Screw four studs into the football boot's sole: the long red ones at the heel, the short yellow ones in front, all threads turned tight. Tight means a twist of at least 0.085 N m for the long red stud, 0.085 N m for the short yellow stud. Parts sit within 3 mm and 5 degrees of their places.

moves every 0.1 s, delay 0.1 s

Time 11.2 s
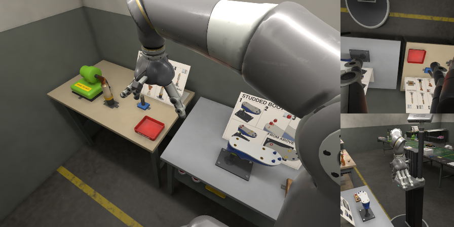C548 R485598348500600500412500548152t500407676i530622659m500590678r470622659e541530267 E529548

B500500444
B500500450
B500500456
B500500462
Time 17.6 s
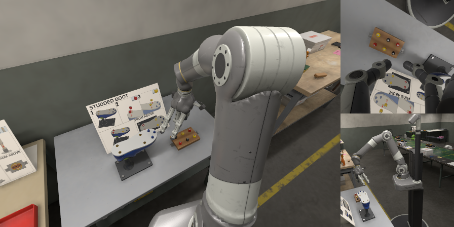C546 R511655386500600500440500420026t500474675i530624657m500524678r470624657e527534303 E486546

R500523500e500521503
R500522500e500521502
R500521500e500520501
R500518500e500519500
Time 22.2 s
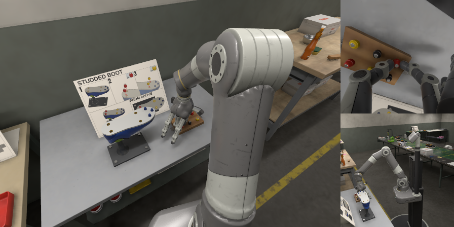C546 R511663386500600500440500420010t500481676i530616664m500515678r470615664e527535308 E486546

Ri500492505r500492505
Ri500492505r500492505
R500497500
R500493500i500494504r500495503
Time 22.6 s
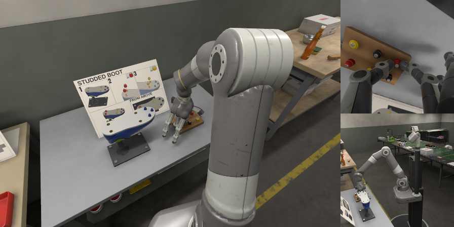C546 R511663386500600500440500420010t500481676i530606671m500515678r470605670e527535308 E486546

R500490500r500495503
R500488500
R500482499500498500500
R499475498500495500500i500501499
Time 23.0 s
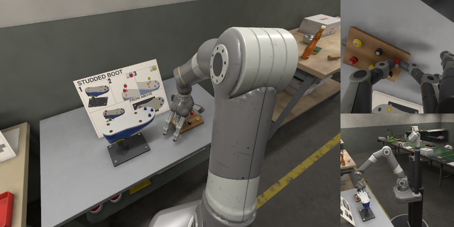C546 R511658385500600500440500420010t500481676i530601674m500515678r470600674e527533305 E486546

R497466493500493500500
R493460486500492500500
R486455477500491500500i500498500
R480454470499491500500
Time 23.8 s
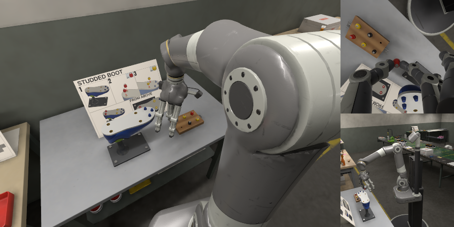C546 R496625366500600501463501407010t500481676i530600673m500515678r470600674e523525273 E486546

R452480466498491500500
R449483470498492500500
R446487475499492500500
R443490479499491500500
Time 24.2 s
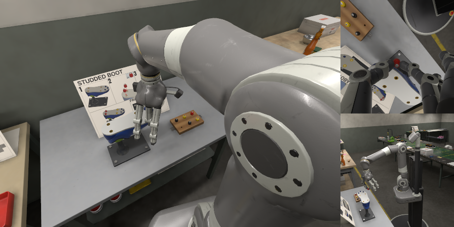C546 R475616352500600501475501403010t500481676i530600673m500515678r470600674e522525267 E486546

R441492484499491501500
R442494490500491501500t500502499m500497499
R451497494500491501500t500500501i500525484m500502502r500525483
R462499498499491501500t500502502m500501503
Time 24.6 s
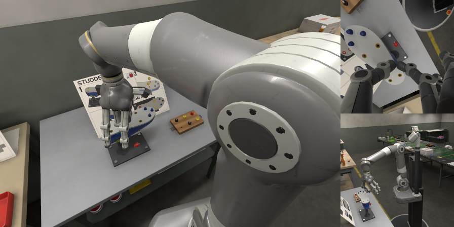C546 R450612345501600500489500401000t500485674i530601673m500507675r470601674e518526278 E486546

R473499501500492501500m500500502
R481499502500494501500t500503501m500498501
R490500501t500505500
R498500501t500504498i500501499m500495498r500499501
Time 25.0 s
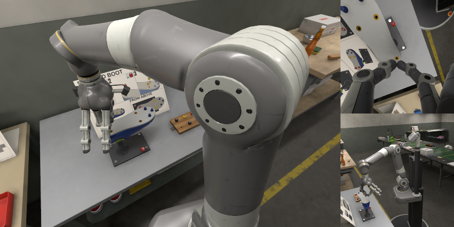C546 R439612345500600500499500400000t500487676i530623658m500509678r470624657e515528285 E486546

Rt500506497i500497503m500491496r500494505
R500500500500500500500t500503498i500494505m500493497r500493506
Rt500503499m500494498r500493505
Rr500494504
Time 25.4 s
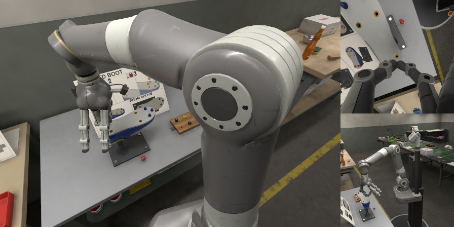C546 R438612346500600500499500400000t500488676i530619662m500508678r470619662e515528285 E486546

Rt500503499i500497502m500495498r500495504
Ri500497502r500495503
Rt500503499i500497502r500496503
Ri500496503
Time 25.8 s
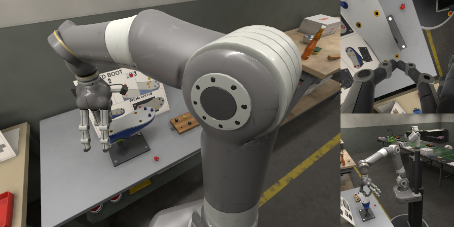C546 R438612346500600500499500400000t500488676i530615665m500508678r470612667e515528285 E486546

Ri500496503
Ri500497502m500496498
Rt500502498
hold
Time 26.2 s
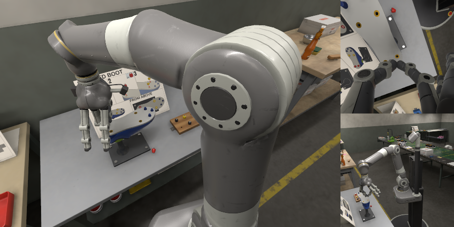C546 R438612346500600500499500400000t500488676i530611668m500508678r470611668e515528285 E486546

hold
R506500496t500502499
R512500491t500498500i500503498m500501500r500503498
R518500488t500490500i500509493m500511500r500509493
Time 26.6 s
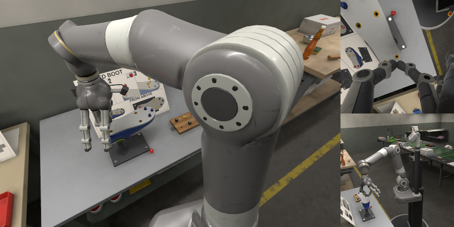C546 R440612344500600500499500400000t500487675i530611668m500507678r470611668e516527282 E486546

R523502486t500485500i500513490m500518500r500513490
R531504484500502501500t500486500i500511491m500517500r500511491
R540507483500505501500t500491500
R544513488501512502500t500496500m500504500
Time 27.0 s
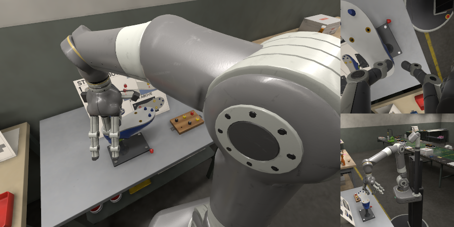C546 R452614338499600500497500400026t500474675i530623658m500524678r470623658e521525266 E486546

R543520497501518504500t500499500
R537528506500522505500
R530535513501524506500t500501500m500499500
R521540517502525506500
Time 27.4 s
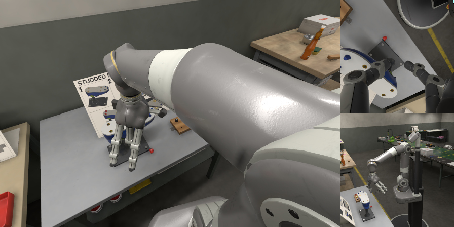C546 R469624338492600503468500405031t500472675i530625657m500526678r470625657e524526256 E486546

R514542518503525505500
R508545517504525505500
R504546513505525505500
R502541508506525505500
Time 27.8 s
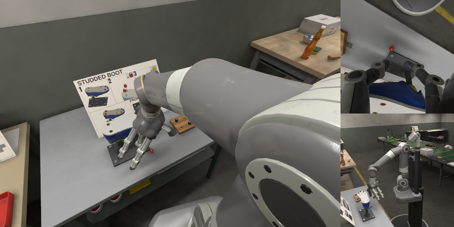C546 R475644345487599511434499425029t500473675i530625657m500525678r470625657e522525263 E486546

R500534505506524504500
R499526502505521503500
R499519500504516502500
R499509499503508501500
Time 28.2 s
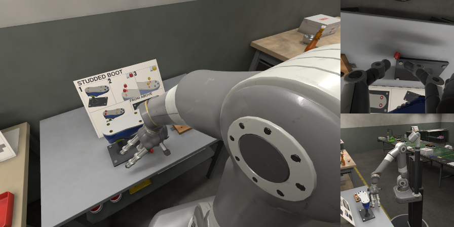C546 R476658348488597522412500452029t500473675i530625657m500525678r470625657e521525269 E486546

hold
hold
R499500501
hold
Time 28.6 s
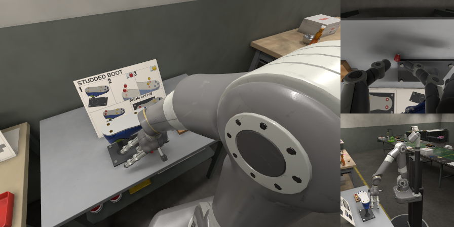C546 R475660347488596525410500456029t500473675i530625657m500525678r470625657e521525269 E486546

R499501500
R499506501
R498512503
R498515504500500501500
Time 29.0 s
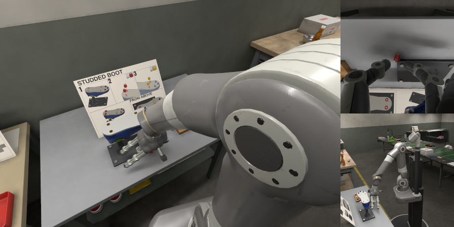C546 R475662348488596525410500455029t500473675i530625657m500525678r470625657e521526273 E486546

R497515504
R498512503
R498510502
R499507501
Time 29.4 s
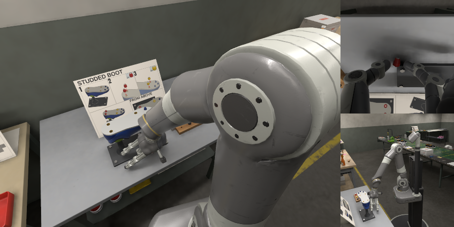C546 R474668350487596525411500455029t500473675i530625657m500525678r470625657e521527281 E486546

R500504501
Rt500500501
hold
Rt500499501m500499500
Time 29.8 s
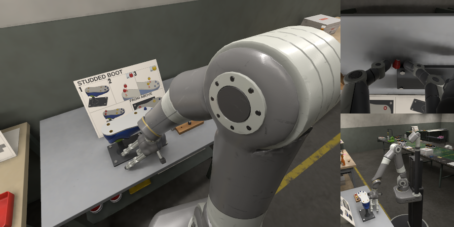C546 R474669350488596525410500455028t500474675i530625657m500525678r470625657e520527282 E486546

Rm500500501
Rt500503500m500497500
Rt500504500m500495500
hold
Rt500504500m500495500
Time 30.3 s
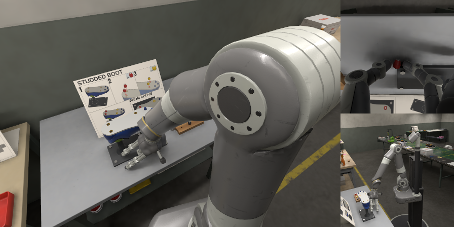C546 R474669350488596525410500455023t500475676i530625657m500521678r470625657e520527282 E486546

Rt500504500m500495500
Rt500504500m500495500
Rt500505500m500495500
Rm500495500
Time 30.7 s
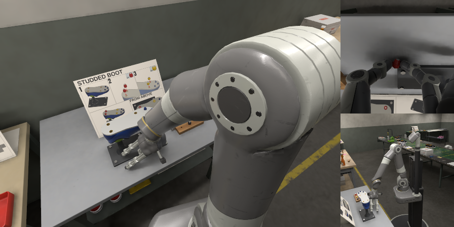C546 R474668350488596525410500455016t500476676i530625657m500516678r470625657e520527281 E486546

Rt500502500m500499500
Rt500503499i500498502m500496498r500499501
Rt500505498i500493506m500493497r500493506
Ri500493506
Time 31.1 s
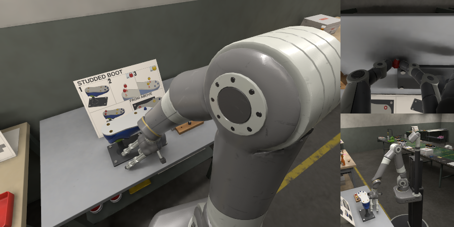C546 R474668350488596525410500455014t500476676i530623659m500514678r470623658e520527281 E486546

Rt500506498i500492506r500492506
Ri500492506r500492506
Ri500492506r500492506
Ri500492505r500492505
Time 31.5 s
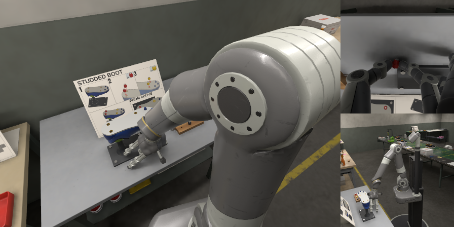C546 R474669350488596525411500455013t500477676i530613666m500513677r470613666e520527282 E486546

R499500499i500492505r500492505
R499496498i500493504r500492505
R501491498i500493504m500496499r500493504
R502488497500500500500t500504499i500498501m500497499r500498501
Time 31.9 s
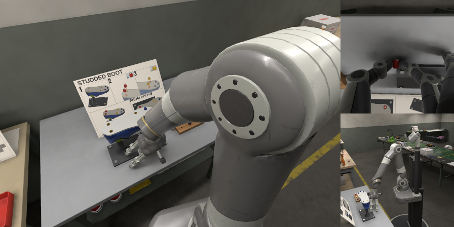C546 R474667349487596525411500455013t500477676i530604672m500514678r470603672e521526279 E486546

R502486496t500503499i500503498r500503498
R502484496i500506497r500506496
R501489497i500505497r500506497
hold
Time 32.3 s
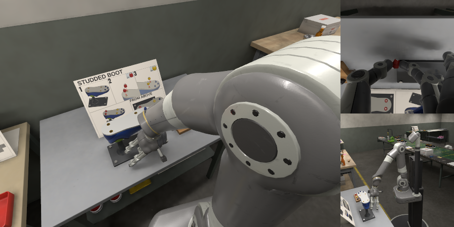C546 R475661348488596525411500455013t500478676i530608670m500515678r470608669e521525271 E486546

Ri500502499r500502499
hold
R502500500
R510499502
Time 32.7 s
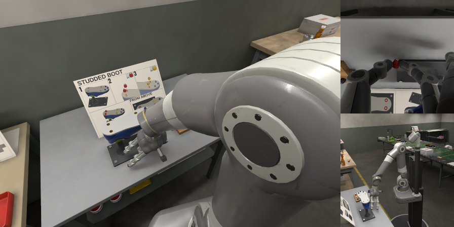C546 R475661348488596525411500455013t500478676i530610668m500515678r470609669e521525271 E486546

R519498503
R528497504498500499500i500501499r500501499
R533497506494500497500
R536496509488500494500
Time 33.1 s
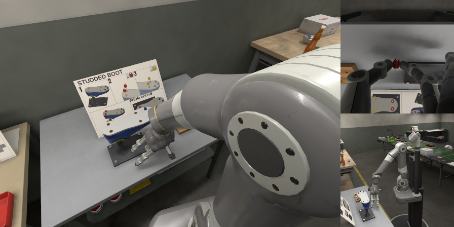C546 R486660350489597521411500455013t500478676i530610668m500515678r470610668e522525269 E486546

R537496510482501491500t500503499i500499500m500495498
R537496511477503488500t500504499i500497501m500494498r500498501
R537496513473507487500i500496503m500493497r500496503
R537496515472512488500t500505499i500495503r500494504e512517571
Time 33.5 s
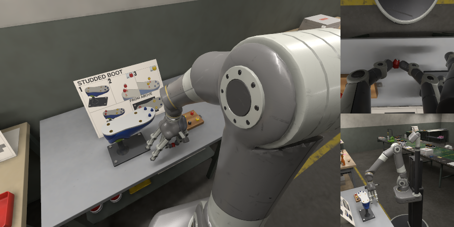C546 R503657354504599488409499459013t500478676i530608669m500514678r470609669e524528288 E486546

R537497515472516489500i500494504r500494504
R536496516471518490500i500495503r500495503
R534496518471518492500i500496502r500496502
R529497521473517495500e510541563
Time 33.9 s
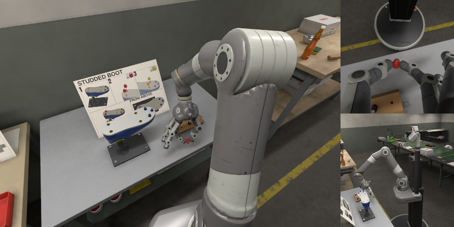C546 R519655359507584446401499485013t500478676i530602673m500514678r470602673e531540317 E486546

R524497522475515497500
R518498524477515498500
R506500529481517499500
R492502533486518500500
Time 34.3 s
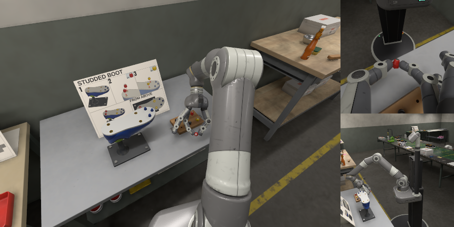C546 R525653370492562422400499510013t500478676i530601673m500514678r470601673e536559339 E486546

R481504532492518500500
R475506528496516500500
R475507523499511500500
R477508519500506500500
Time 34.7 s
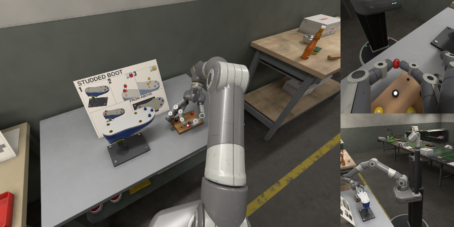C546 R516655383473556421405500532013t500478676i530601673m500514678r470601673e537572349 E486546

R482507514500503500500
R486506510
R492504505t500504498m500495498
Rt500503499i500503499m500497499r500503499
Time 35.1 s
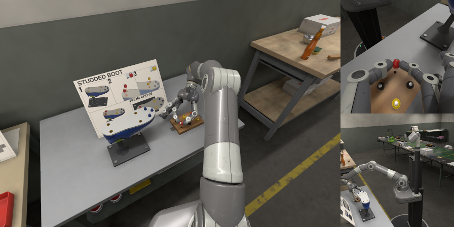C546 R510658387472556422406500534013t500478676i530601673m500514678r470601673e534578352 E486546

R500500501i500506497r500505497
Ri500506496m500496499r500506496
R500501500i500505497r500505497
R500506499
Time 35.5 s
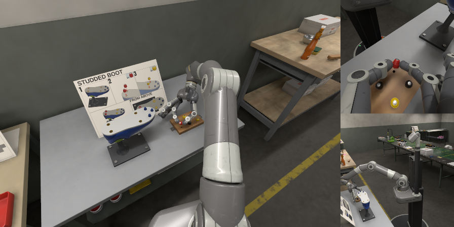C546 R510658388471556422406500534013t500478676i530607670m500515678r470607670e534578352 E486546

R501511500i500503498r500503498
R501513500
R501511500
R500507500
